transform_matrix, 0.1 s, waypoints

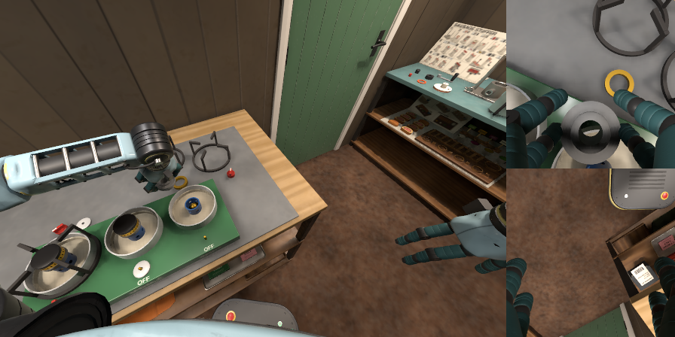R 274 -348 220, -1 0 -100, 0 100 0, 112, tips 19 -66 131, 19 66 131, -19 66 131, -19 -66 131. L 437 327 154, 25 38 -89, 84 -54 0, 41, tips 18 28 131, 19 -29 131, -19 -34 132, -19 34 132. Base. Camera 128 9 611, 63 7 -77, 11 -99 0
right matrix: -1.000 0.000 -0.006 0.274 0.000 1.000 -0.001 -0.348 0.006 -0.001 -1.000 0.220; gripper: 0.112; thumb: 0.019 -0.066 0.131; index: 0.019 0.066 0.131; middle: -0.019 0.066 0.131; ring: -0.019 -0.066 0.131
left matrix: 0.474 0.845 0.249 0.437 0.752 -0.535 0.385 0.327 0.458 0.005 -0.889 0.154; gripper: 0.041; thumb: 0.018 0.028 0.131; index: 0.019 -0.029 0.131; middle: -0.019 -0.034 0.132; ring: -0.019 0.034 0.132
base: 0.000 0.000 0.000

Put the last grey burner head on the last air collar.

right matrix: -1.000 0.001 -0.002 0.274 0.001 1.000 -0.002 -0.347 0.002 -0.002 -1.000 0.220
left matrix: 0.458 0.859 0.231 0.409 0.765 -0.513 0.391 0.257 0.454 -0.002 -0.891 0.144; gripper: 0.039; index: 0.019 -0.028 0.132; middle: -0.019 -0.004 0.122; ring: -0.019 0.004 0.123
